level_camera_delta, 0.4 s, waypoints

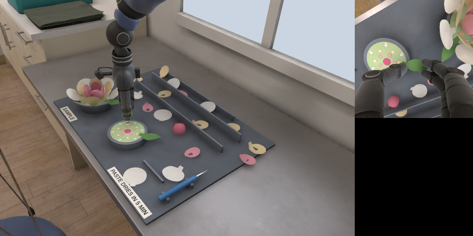R -153 565 804, 0 100 3, -16 -3 99, 36, tips 0 -29 176, 15 28 178, -15 30 177. Base. Camera 634, 2 60 80, 100 -3 0

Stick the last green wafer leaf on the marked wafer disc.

R500509498500500500497t500502500i500498500m500499500 B500500500
